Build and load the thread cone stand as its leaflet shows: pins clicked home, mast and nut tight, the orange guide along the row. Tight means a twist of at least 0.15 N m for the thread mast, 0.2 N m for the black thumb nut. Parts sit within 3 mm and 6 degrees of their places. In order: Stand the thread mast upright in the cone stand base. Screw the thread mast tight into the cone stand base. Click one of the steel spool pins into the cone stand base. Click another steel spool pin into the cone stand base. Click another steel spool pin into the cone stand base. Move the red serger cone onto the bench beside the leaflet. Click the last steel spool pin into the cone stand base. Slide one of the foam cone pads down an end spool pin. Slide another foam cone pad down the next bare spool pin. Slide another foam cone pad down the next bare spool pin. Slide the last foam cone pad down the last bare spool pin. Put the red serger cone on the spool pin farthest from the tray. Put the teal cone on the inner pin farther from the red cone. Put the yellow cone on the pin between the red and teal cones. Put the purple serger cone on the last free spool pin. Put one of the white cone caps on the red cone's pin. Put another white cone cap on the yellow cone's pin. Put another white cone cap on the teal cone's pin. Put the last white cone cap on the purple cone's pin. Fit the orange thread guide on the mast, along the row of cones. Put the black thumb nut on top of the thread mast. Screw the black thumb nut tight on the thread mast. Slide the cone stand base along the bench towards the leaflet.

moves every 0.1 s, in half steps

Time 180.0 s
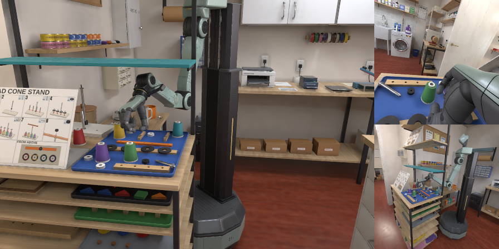C518 R449594518519591463440481422012t522533629i523576631m508552590r487549580e491586634

R569524430516490503500t500497500i500498499m500500499
R564528429516490503500t501500499i501496498m500500497r500500497
R562530427518492501500t501500500i500499500m500501500r500499500
R558532427520494498500t500504500i500501501m500500501r500500501
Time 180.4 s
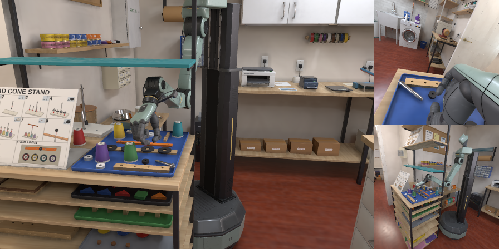C518 R464601502520596478446492416010t523534628i524574630m508553589r487548579e493581620

R552532430518494499500i500501501
R540532447514494501500i500498499m500500499r500501500
R522532470i499500500m499500500
R509524489502500500500t500501500i500501500
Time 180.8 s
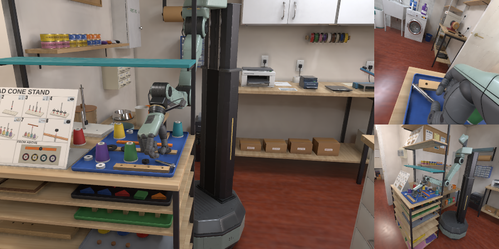C518 R471607493520597488449500414008t522537628i524574630m508552589r487549579e494574608

Rm500500501
hold
hold
hold
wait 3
